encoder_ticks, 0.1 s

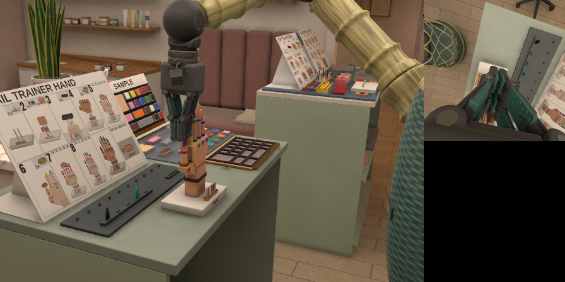R joints 136 28 61 108 -51 -73 -15, 640 -11 199, 1 6 -100, 98 -18 0, 1. Torso joints 508. Camera 367 899 481, 21 -93 -30, -97 -23 2
3598,2366,2737,3281,1462,1220,1877,1,508

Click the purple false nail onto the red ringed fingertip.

3597,2382,2740,3288,1464,1231,1873,0,508
